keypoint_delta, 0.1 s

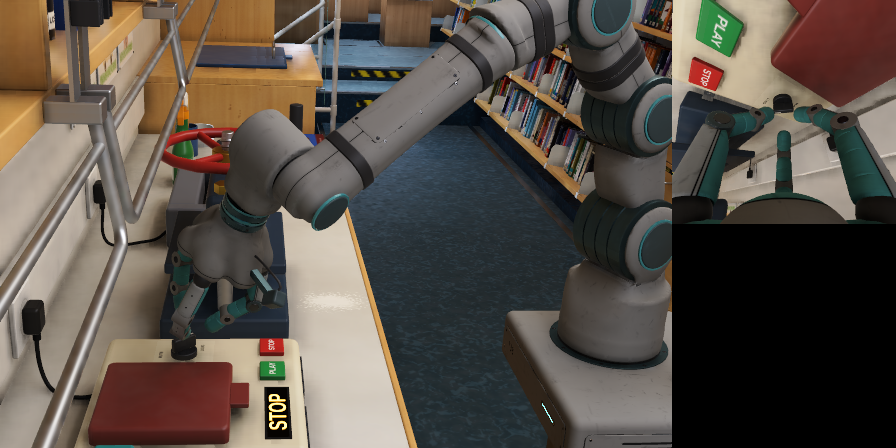R -167 528 1046, -37 89 26, -92 -31 -26, 33, tips 0 -27 179, 23 13 179, -22 13 179. Camera 663, 1 35 94, 100 -4 0

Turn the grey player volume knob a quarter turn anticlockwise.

R497503501506501502498499500t500500501i500500500m500500500
